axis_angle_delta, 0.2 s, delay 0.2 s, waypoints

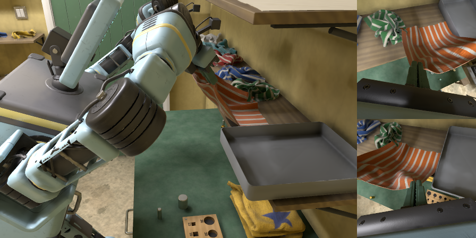R 498 -35 1322, 54 31 -79, 50 -87 0, 2. L 500 222 1321, 52 -30 -80, -50 -86 0, 2. Base. Camera 323 -782 1600, 10 88 -47, 99 -11 0

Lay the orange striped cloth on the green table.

right position: -0.2 0.0 0.1; rotation: -0.19 -0.11 0.98 0.4; gripper: 0.3
left position: -0.2 0.0 0.1; rotation: -0.07 -0.85 -0.51 0.6; gripper: 0.0
base: -2.8 0.0 0.0
